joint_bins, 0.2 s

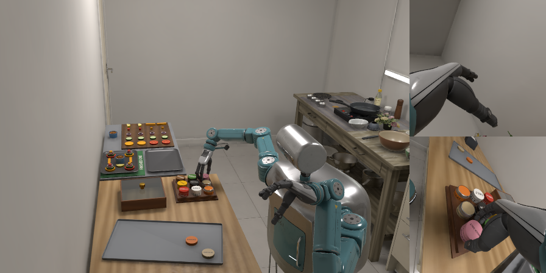R joints 91 123 -94 74 137 -75 -89, 191 -674 57, 0 0 -100, 87 50 0, 55, tips 14 11 125, 23 81 125, 6 82 125. L joints 93 36 -15 144 23 -115 38, 455 260 468, 88 9 -46, -45 -8 -89, 96, tips 15 12 123, 21 -106 124, 4 -106 125. Torso joints 218. Base. Camera 1036 1012 1059, -41 -83 -38, -90 44 3

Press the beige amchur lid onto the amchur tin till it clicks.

127 128 130 128 128 127 129 156 128 128 129 128 128 128 129 129 128 128 128 128 128 128 128 128 255 128 128 128 128 128 128 128 128 128 128 128 128 128
